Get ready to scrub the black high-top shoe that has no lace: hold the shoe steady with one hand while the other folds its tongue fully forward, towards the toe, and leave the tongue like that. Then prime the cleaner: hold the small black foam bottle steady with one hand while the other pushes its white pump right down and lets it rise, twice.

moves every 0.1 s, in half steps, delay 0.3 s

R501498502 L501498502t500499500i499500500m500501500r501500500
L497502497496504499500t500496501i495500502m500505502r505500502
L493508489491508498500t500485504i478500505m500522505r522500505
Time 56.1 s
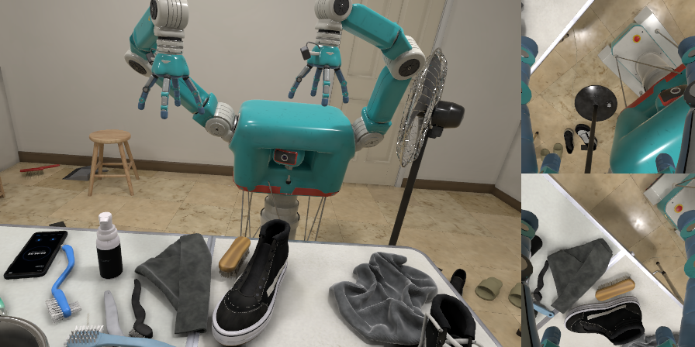C522 R451540445500600499600500503126t500427623i572500623m500572623r428500623e417515504 L543527464500600500400500497126t500573623i573500623m500427623r427500623e604499492

L487518483486514495500t500496501i494500502m500506502r506500502
L484526473480520495500t500487502i480500503m500520503r520500503
L481532470476524494500t500506498i509500497m500491497r491500497
L481532468474526495500t500496500i494500500m500506500r506500500
L481532468474526495500t500508497i513500496m500487496r487500496
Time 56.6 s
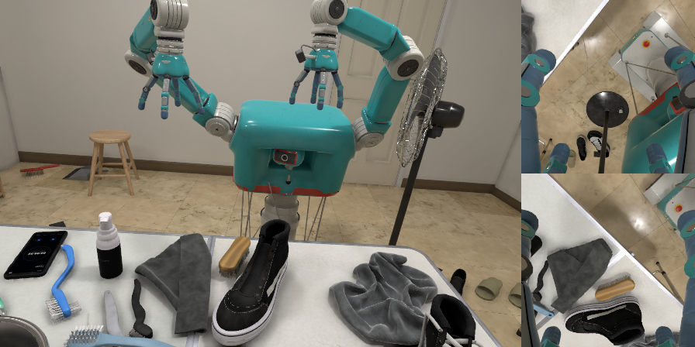C522 R451541445500600499600500503126t500427623i572500623m500572623r428500623e417515504 L541531460502600492400502505111t500564626i560500627m500440627r440500627e604499491

L481532468475524492500
L481536468475524492500e497514482
L481536468476526494500e502516477
L483538467476526494500
L481540468474524495500
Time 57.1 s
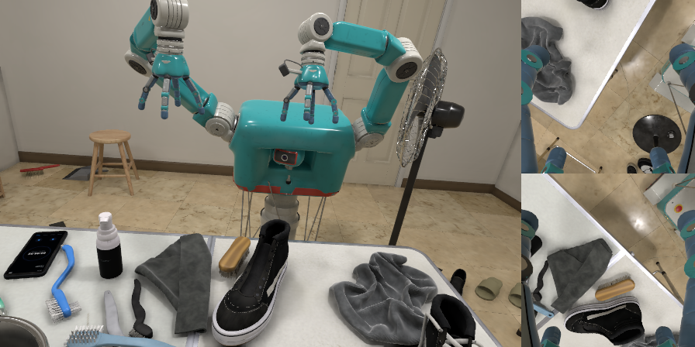C522 R451541445500600499600500503126t500427623i572500623m500572623r428500623e417515504 L536540450503595468404512526120t500567623i566500624m500434624r434500624e602501489

L481542468474524495500
L483544467476524494500
L483544467476524494500
L481544468476526494500
L481546468476526494500
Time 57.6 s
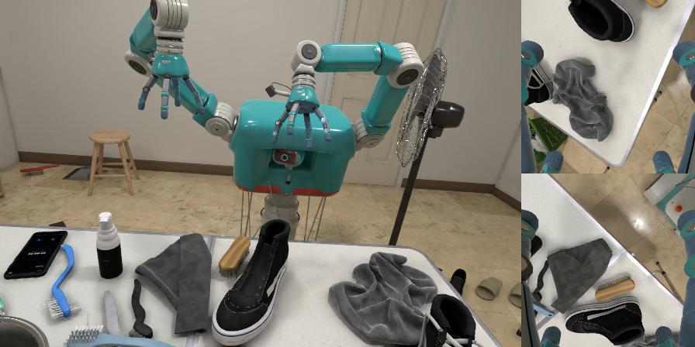C522 R451541445500600499600500503126t500427623i572500623m500572623r428500623e417515504 L530553439498584445415527545124t500569623i569500623m500431623r431500623e602505484

L483548467476526494500
L483546467474524495500
L482544465474524495500
L483544467476524494500
L483546467476524494500e485522481
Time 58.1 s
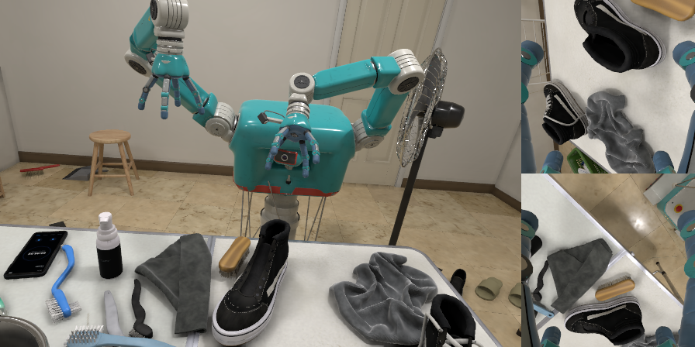C522 R451541445500600499600500503126t500427623i572500623m500572623r428500623e417515504 L525566429487569429429544555124t500569623i569500623m500431623r431500623e600509479

L484540473478522496500e487520483
L488530480484518496500
L494516487491510496500
L497504497496504499500
L498498501
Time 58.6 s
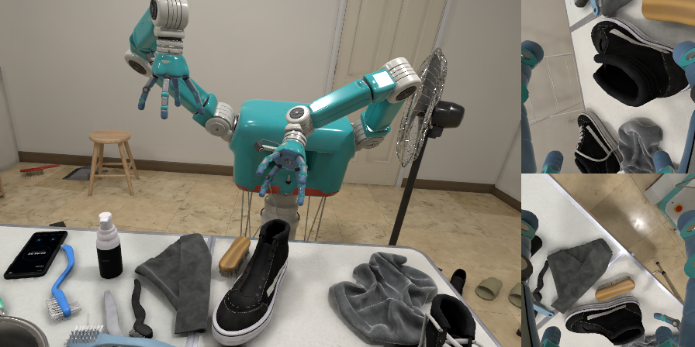C522 R451540445500600499600500503126t500427623i572500623m500572623r428500623e417515504 L520577421474555420443558558124t500569623i569500623m500431623r431500623e597515474

L501496502
hold
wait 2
L501492502
hold
hold
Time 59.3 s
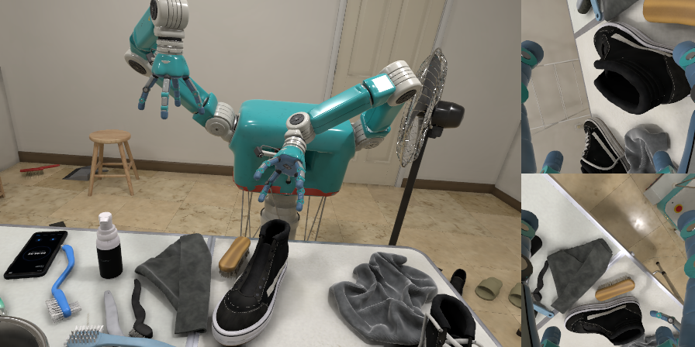C522 R451541445500600499600500503126t500427623i572500623m500572623r428500623e417515504 L520578420473553420445560558124t500569623i569500623m500431623r431500623e597516474

hold
L504514491t500494500i496500500m500504500r504500500
L507532481
L509548471t500495500i496500500m500504500r504500500
L509554464t500498500i496500500m500504500r504500500
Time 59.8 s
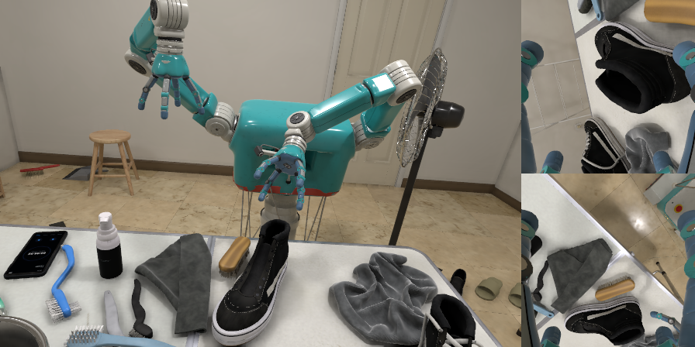C522 R451541445500600499600500503126t500427623i572500623m500572623r428500623e417515504 L520578420473553420445560558124t500568623i569500623m500431623r431500623e597515474

L508556467500502500500t500494502i488500502m500512502r512500502
L505552472t500501500i498500500m500502500r502500500e492536479
L501546479t500493501i488500501m500512501r512500501
R499496502 L496538485t500483500i474500499m500526499r526500499
L496534485t500499500i498500500m500502500r502500500
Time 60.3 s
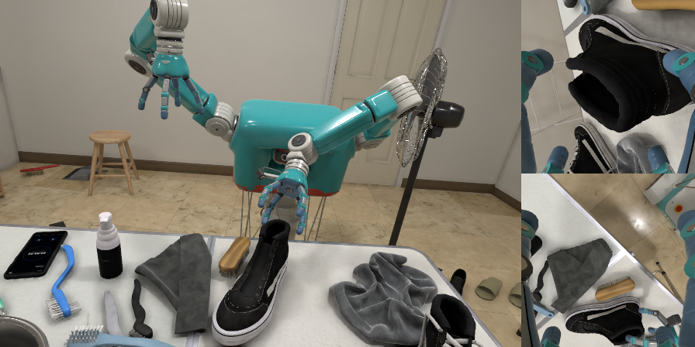C522 R451541445500600499600500503126t500427623i572500623m500572623r428500623e417515504 L522593410473553420445560558104t500560624i558500625m500442625r442500625e596526466

L494534487t500508498i512500498m500488498r488500498
L498538486i516500498m500480498
L496528486t500506499m500489498
L498512494i504500499
L500502500i499500500
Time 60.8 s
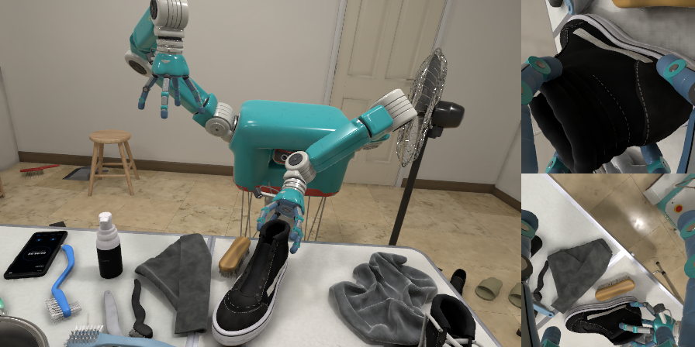C522 R451541445500600499600500503126t500427623i572500623m500572623r428500623e417515504 L521604406473553420445560559104t500560623i559500624m500442624r443500624e594535462

Lr499500500
hold
Lt500494500i495500500m500505500r505500500
Lt500487500i488500500m500513500r513500500
Li488500500m500513500
Li488500500m500512500r512500500
Lt500501500i492500500
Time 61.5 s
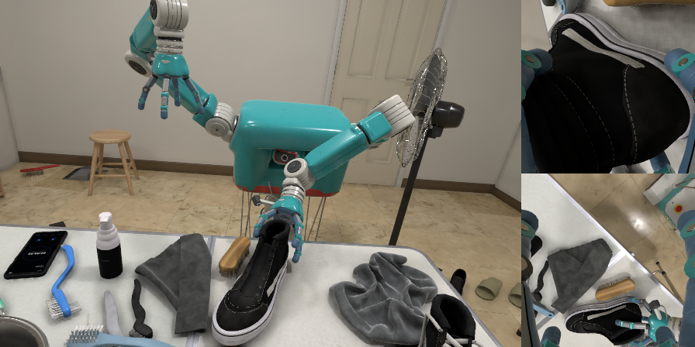C522 R451540445500600499600500503126t500427623i572500623m500572623r428500623e417515504 L520606405473553420445560558105t500559623i559500623m500441623r441500623e593537461

Lt500488501i474500498m500524497r525500497
Lt500474497i457500490m500539489r541500489
Lt500469494i452500485m500541485r545500484
L500498500498500501500
Lt500472494m500540485
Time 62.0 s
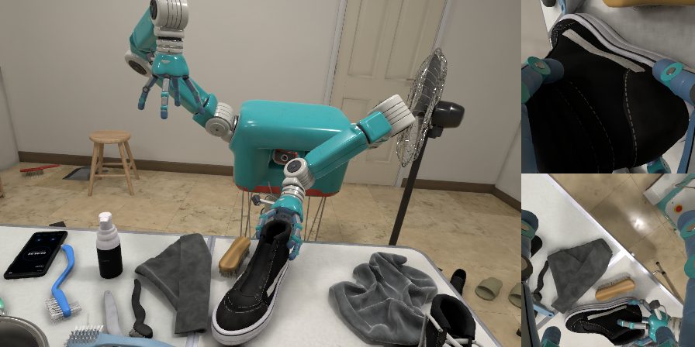C522 R451540445500600499600500503126t500427623i572500623m500572623r428500623e417515504 L520606405473553420445560559082t500551623i551500623m500456623r452500623e593536462

hold
hold
R520502490497494505500t500508500i492500500m500492500r508500500 L500474500
R542508478496484507500t500512500i488500500m500488500r512500500e519494472 L501450502498500501500
R564512468495476512500t500511500i489500500m500489500r511500500 L506424513496506501500
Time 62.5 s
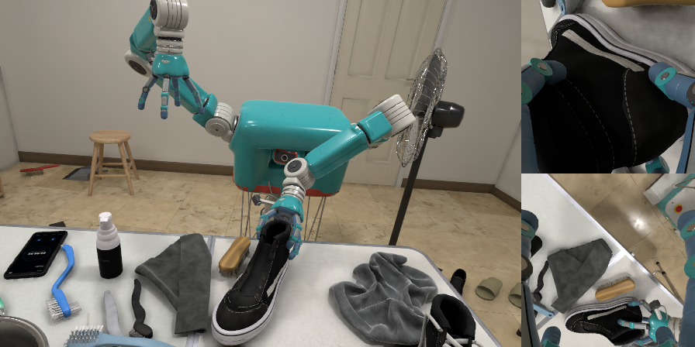C522 R451540445500600499600500503126t500427623i572500623m500572623r428500623e417515504 L520606405472554420446560559078t500549623i550500623m500457623r454500623e593536462

R576518461492472515500t500509499i490500499m500490499r510500499 L512418530496512501500e536440527
R586520456490468517500t500506500i490500500m500490500r510500500 L524438551497522503500
R587520454490468517500t500505500i489500500m500489500r511500500 L533470570498530501500
R586520452492468517500t500505500i495500500m500495500r505500500e570482454 L530490564498528501500
R585520454492468517500t500506500i496500500m500496500r504500500e575484457 L521492548499522502500
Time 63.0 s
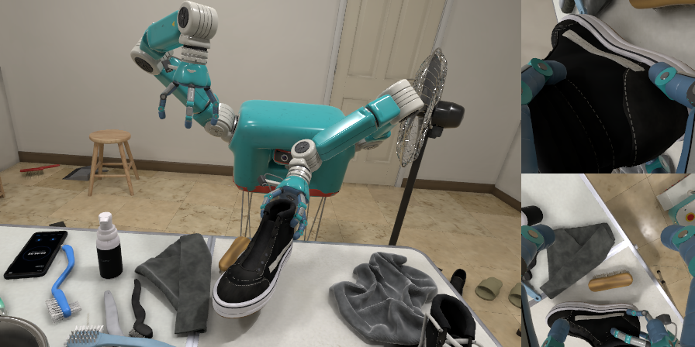C522 R466545437490599493597511522102t500442623i557500623m500557623r443500623e425512496 L522591409467553422449560562078t500549623i550500623m500457623r454500623e598527466

R586520456490468515500t500508500i496500500m500496500r504500500e576490459 L511494526499512502500
R585520454490468515500t500504500i487500499m500487499r513500499e576498459 L503496510
R585520454490468517500t500499500i498500500m500498500r502500500e580504460
R585520454490468517500t500501500e583508463
R585520454492468515500t500502500i504500500m500504500r496500500e582512467 Li453501485m501540485r543501485
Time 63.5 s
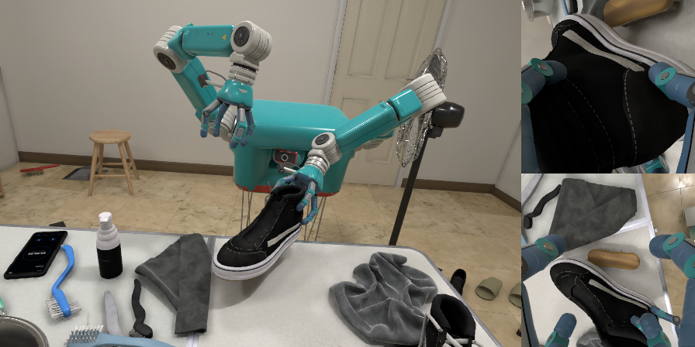C522 R491552422478595480581530551081t500452623i546500623m500546623r454500623e449508481 L528590422453554430462559571078t500549623i550500623m500457623r454500623e613522468

R584518457492468515500 L501494502496500501500i453501485m501540485r543501485
R567516465493474512500 L501494502i453501485m501540485r543501485
R550512476494482510500 L501494502497500503500i453501485m501540485r543501485
R524504489495490505500 Li453501485m501540485r543501485
R508498498 Li453502485m501540485r543502485
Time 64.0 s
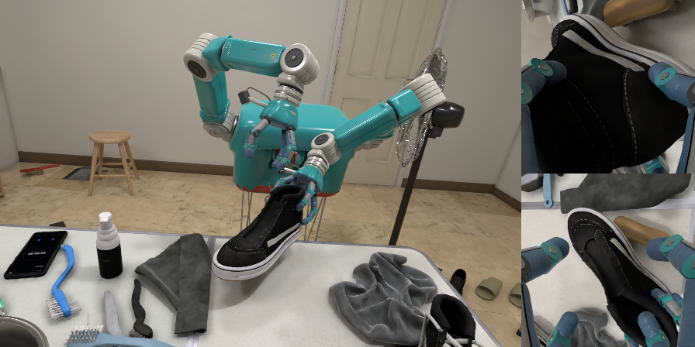C522 R513558410472590466558544568080t500453623i547500623m500547623r453500623e470511473 L528590422453554430462560571078t500549623i550500623m500457623r454500623e613522468

Li453502485m501540485r543502485
Li453502485m501540485r543502485
Li453502485m501540485r543502485
Li454502485m501540485r543502485
R501494504 Li454502485m501540485r543502485
R501492504 Li453502485m501540485r543502485
Li453502485m501540485r543502485
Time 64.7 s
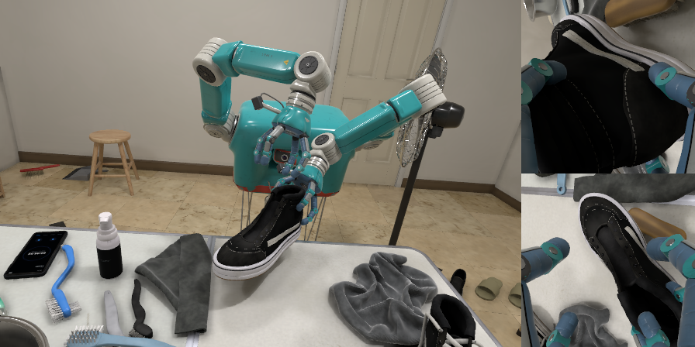C522 R516559408471588463554547570080t500453623i547500623m500547623r453500623e473512472 L528590422453553430462560571078t500549623i550500623m500457623r454500623e613522468

Li454502485m501540485r543502485
Li454502485m501540485r543502485
Li454502485m501540485r543502485
R501504502 Li453502485m501540485r543502485
R504524501 Li453502485m501540485r543502485
R506540498 Li454502485m501540485r543502485
R505550497e501512489 Li454502485m501540485r543502485
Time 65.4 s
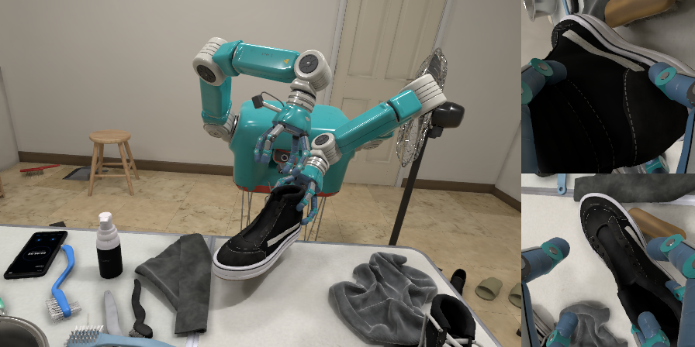C522 R517559408471588463554547570080t500453623i547500623m500547623r453500623e473512472 L528590422453553430462560571078t500549623i550500623m500457623r454500623e613522468

R503550495500498500500e501512489 Li454502485m501540485r543502485
R498546494e499514488 Li454503485m501540485r543503485
R491538490 Li454503485m501540485r543503485
R485530483 Li454503485m501540485r543503485
R482516478 Li454503485m502540485r543503485
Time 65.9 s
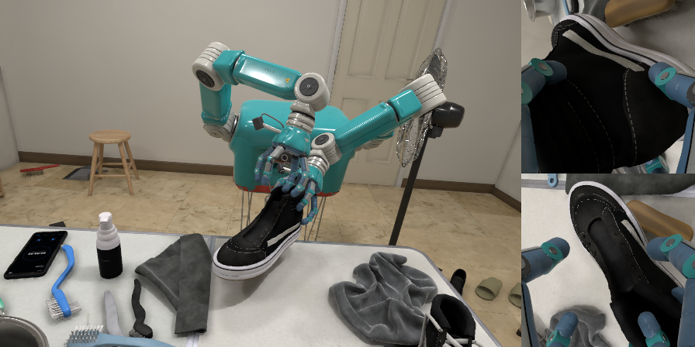C522 R518572406472588463553547571080t500453623i547500623m500547623r453500623e473516468 L528590422453553430462560571078t500549623i550500623m500457623r454500623e613522468

R478502473 Li454503485m502540485r543503485
R476488473 Li454503485m502540485r543503485
R479474477 Li454503485m502540485r543503485
R482466480 Li454503485m502540485r543503485
R482464480 Li454503485m502540485r543503485
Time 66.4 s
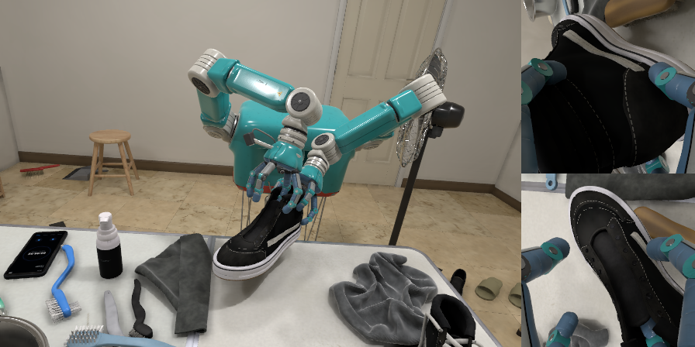C522 R512576400472588463553547571081t500453623i547500623m500547623r453500623e471520466 L528590422453553430462560571078t500549623i550500623m500457623r454500623e613522468

R482466478 Li454503485m502540485r543503485
R481470476 Li454503485m502540485r543503485
R481474476500500500500 Li454503485m502540485r543503485
R480476479 Li454503484m502540485r543503484
R482480480 Li453503484m502540485r543503484
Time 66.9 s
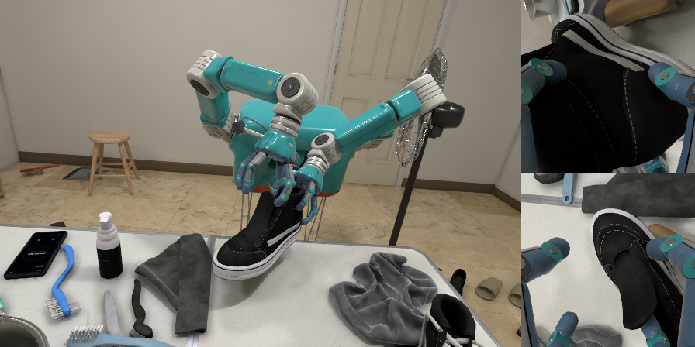C522 R508568394472588463553547571081t500453623i547500623m500547623r453500623e471520465 L528590422453553430462560571078t500549623i550500623m500457623r454500623e613522468

R485484481e508502500 Li453503484m502540485r543503484
R485488483 Li453503484m502540485r543503484
R485488483 Li453503484m502540485r543503484
R485492481 Li453503484m502540485r543503484
R485492483 Li453503484m502540485r543503484
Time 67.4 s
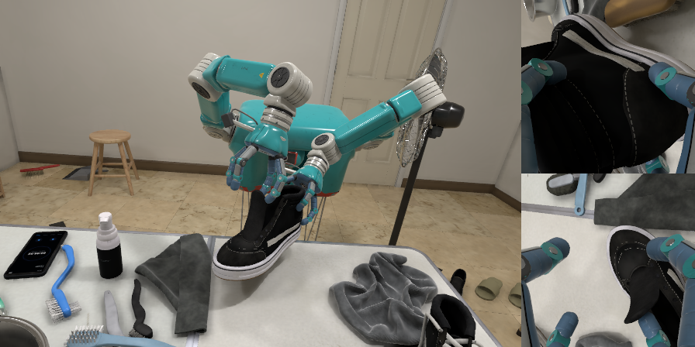C522 R503564387472588463553547571081t500453623i547500623m500547623r453500623e472522464 L528590422453553430462560571078t500549623i550500623m500457623r454500623e613522468

R488492487 Li453503484m502540485r543503484
Rm500496500 Li453504484m502540485r543504484
Rm500492500 Li453504484m502540485r543504484
Rm500490501 Li453504484m502540485r543504485
Rm500488500 Li453504484m502540485r543504485
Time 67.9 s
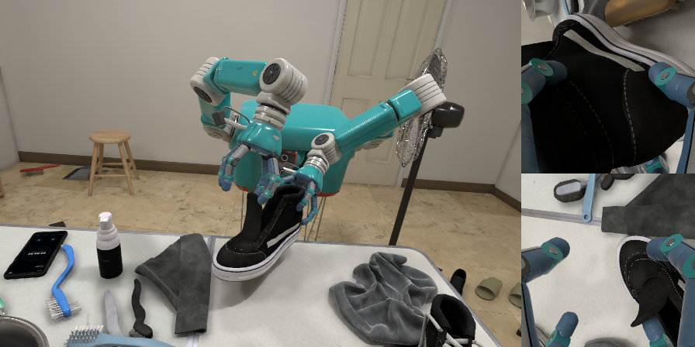C522 R500563383472589463553546571087t500453623i547500623m500554623r453500623e474524463 L528590421453553430462560571078t500549623i550500623m500457623r454500623e613522468

R499494504m500487500 Li453504484m502539485r543504485
R508492514m500486500 Lt500472494i453504484m502539485r543504485
R515484523m500486500 Li453504484m502539485r543504485
R520468530m500488500 Li453504484m502539485r543504485
R523452533m500496500 Li453504484m502539485r543504485
R523438533m500504500 Li453504484m502539485r543504485
R520432530m500507500 Li453504484m502539485r543504485
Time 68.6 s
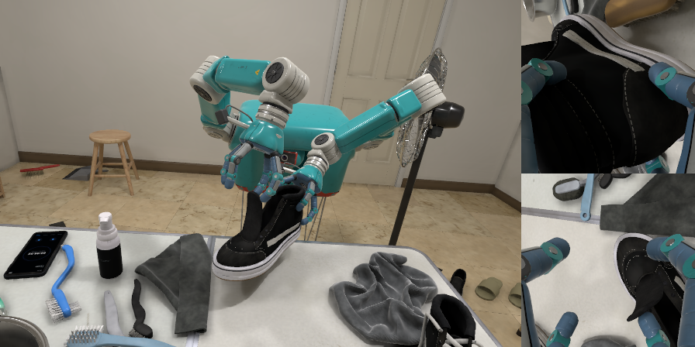C522 R502561386471588463553547570076t500453623i547500623m500542623r453500623e474521464 L528590422453553430462560571078t500549623i549500623m500457623r454500623e613522468

R515442523 Li453504484m502539485r543504485
R510460516m500504500 L497496495497496503500i453504484m502539485r543504485
R506480509 L487496476496490501500i453504484m502539485r543504485
L478496456498480501500i453504484m502539485r543504485
L469498438498470501500t500471494i453504484m502539485r543504485e426508495
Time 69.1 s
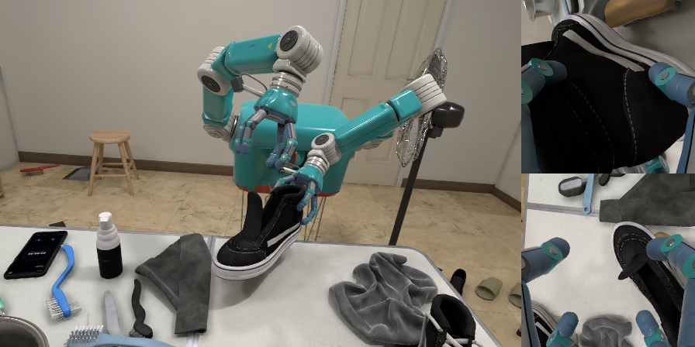C522 R507547392471588463553547570078t500453623i547500623m500545623r453500623e477517468 L528590422453553430462560571078t500549623i549500623m500457623r454500623e613522468

R499496502499500498500 L468510436497468503500i453504484m502539485r543504485
L477534452497478503500i453504484m502539486r543504485
L487554475498488501500i453504484m502539486r543504485
R501498502 L495554491498494501500i453504484m502539486r543504485
L498542501i453504484m502539486r543504485
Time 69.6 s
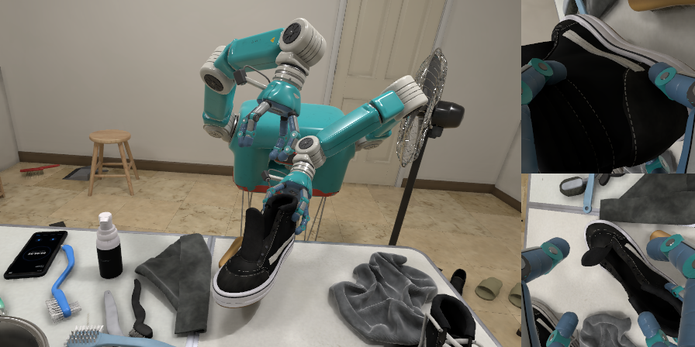C522 R507545393472588463554547570080t500453623i547500623m500546623r453500623e478517468 L521593407469553421447560560078t500549623i549500623m500457623r454500623e596528465

L501528504i453504484m502539486r543504485
L501514504i453504484m502539486r543504485
Li453504484m502539486r543504485
L501498502i453504484m502539486r543504485
Li453504484m502539486r543504485
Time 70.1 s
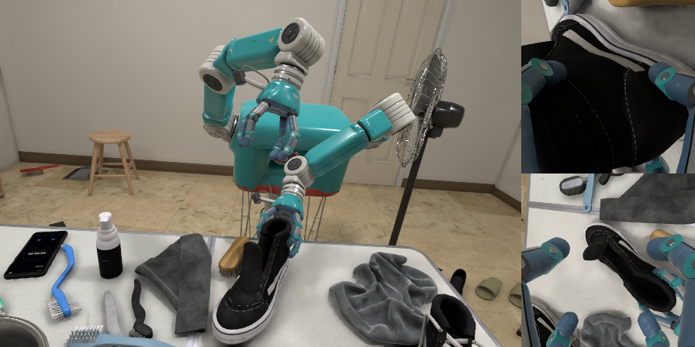C522 R507545393472589463554547570080t500453623i547500623m500546623r453500623e478517468 L520605405473553420445560559078t500549623i549500623m500457623r454500623e593536462

L501496502i453504484m502539486r543504485
R494500502498500501500t500493500i507500500m500507500r493500500e491494506 L501498502500500500500t500482498i469503494m502525494r527503494
R477508508491500498500t500488500i512500500m500512500r488500500e456480514 Lt500497500i495501500m500504500r505501500
R460518513482500496500m500511500e417472522 L501494504t500501500i501500500m500499500r499500500e497494503
R441530518476500494500e392474529 L502480508t500502500i502500500m500498500r498500500
R432538523471500493500e386480537 L504466514t500503500i502500500m500497500r497500500
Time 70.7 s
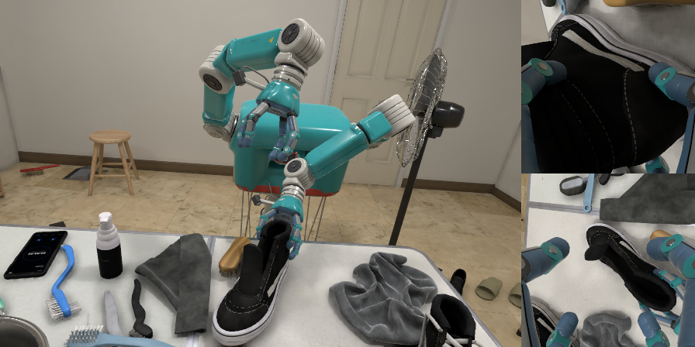C522 R506546393472588461554548570087t500450623i550500623m500549623r450500623e474515470 L520606405473554420445559559079t500549623i550500623m500457623r454500623e593536462

R426542524467500494500e389490542 L505454519t500505500i505500500m500492500r493500500
R422546525465500493500 L506448523t500512500i512500500m500482500r487500500
R418550526465500493500 L503444526t500509500i508500500m500485500r489500500
R418556526467500492500 L502436529t500505500
R422556525467500492500e399550532 L494428533
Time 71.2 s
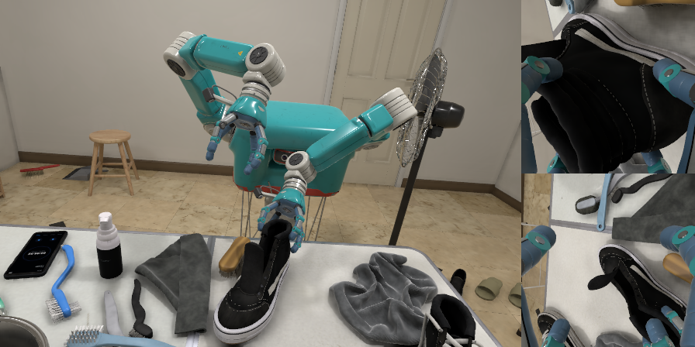C522 R491554397476578443556559558104t500441623i558500623m500558623r442500623e450510477 L521600407473553420445560558088t500553623i554500623m500453624r449500623e594531464

R420556526465500493500 L491426536
R419558524465500493500 L490438532
R421558523465500495500 L492454523
R421560521465500495500 L495474514
R421562521465500493500
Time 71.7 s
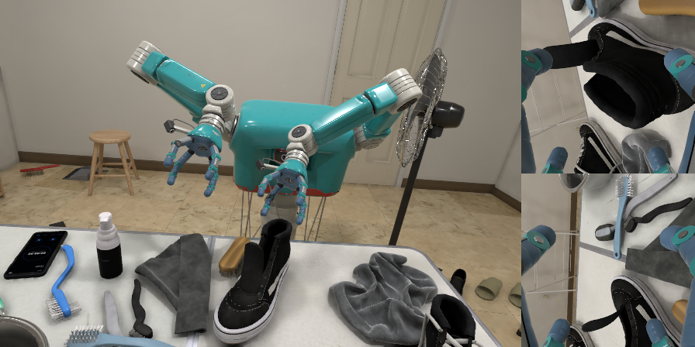C522 R467571404482555419562571534104t500441623i558500623m500558623r442500623e417524490 L521581416472553420445560559111t500562623i562500623m500438624r439500623e598517472

R421560523465500493500
R421556523465500493500
R421558523465500493500e461558546
R425556522465498495500e473550532
R438544517470498498500e486532516
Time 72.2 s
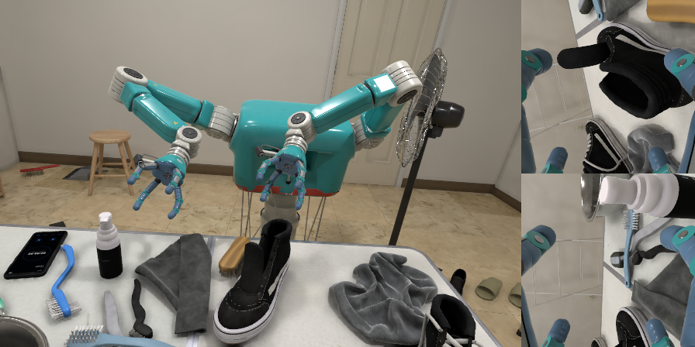C522 R446587410485529405567573512104t500441623i558500623m500558623r442500623e401543502 L520577419473553420445560559111t500562623i562500623m500438624r439500623e598516474

R458530513479498497500e491522506
R479514508
hold
hold
hold
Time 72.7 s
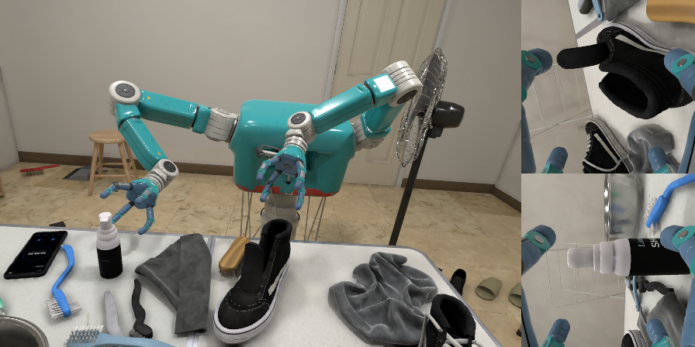C522 R430599414487507401570571495104t500441623i558500623m500558623r442500623e397551507 L520577418473553420445560559111t500562623i562500623m500438624r439500623e598516474

hold
hold
R505512486t500507500i495500500m500495500r505500500 Lt500494500i496500500m500504500r504500500
R508526469
R511534456i495500500m500495500r505500500 Li496500500r504500500
R509534450498500501500i496500500m500497500r504500500 Li496500500m500504500r504500500
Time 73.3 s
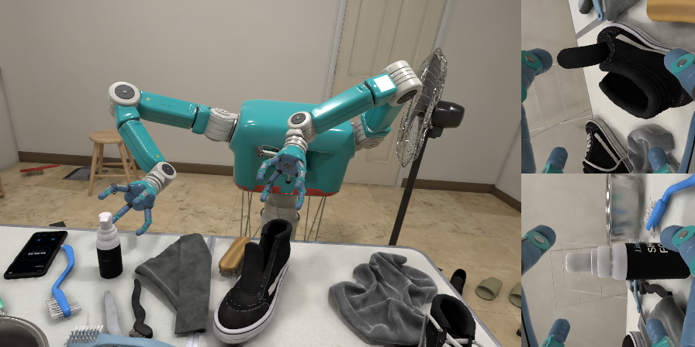C522 R430600414487506401570571495104t500441623i558500623m500558623r442500623e396551507 L520577419473553420445560559110t500562623i561500623m500438624r439500623e598516473

R505528449m500498500e524514442 Li496500500m500504500r505500500
R500520452t500497500i499500500r501500500e522510453 Lt500499500i495500500m500504500
R497512459t500503500i490500500m500490500r510500500 Lt500498500i495500500m500504500r505500500
R496508468t500501500i499500500m500499500r501500500 Lt500497500i495500500m500504500r505500500
R497504482i501500500r499500500 Lt500497500i495500500m500504500r505500500
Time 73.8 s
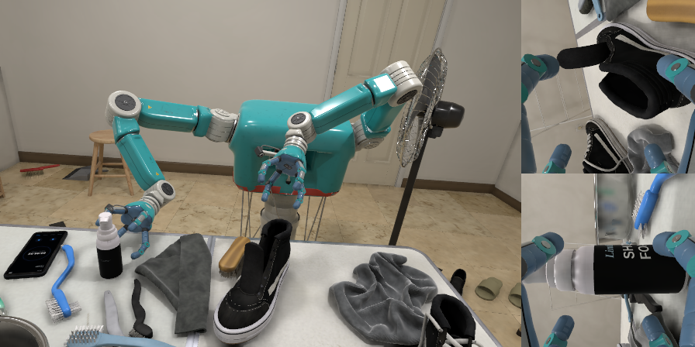C522 R432610400487505401570571494092t500447623i552500623m500552623r448500623e403556490 L520577418473553420445560559098t500556623i555500623m500445623r446500623e598516474

Lt500497500i495500500m500504500r505500500
Lt500497500i495500500m500504500r505500500
Lt500497500i495500500m500504500r505500500
Lt500496500i495500500m500504500r505500500
Lt500496500i495500500m500504500r505500500
